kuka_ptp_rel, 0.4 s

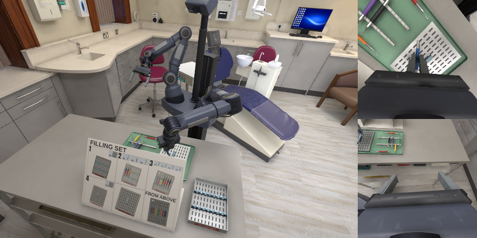R joints 39 -34 -7 141 42 43 75, 297 -302 234, 74 20 -64, 38 -91 15, 110. L joints 30 58 54 75 133 -79 -91, 543 186 77, -14 -26 -96, -88 47 0, 9. Torso joints 536. Base. Camera 1024 601 758, -65 -47 -60, -61 79 5

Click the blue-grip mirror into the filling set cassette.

L: PTP_REL {A1 6.56, A2 -5.61, A3 -1.97, A4 5.45, A5 2.57, A6 8.88, A7 16.97}
L: GRIP(0.0)
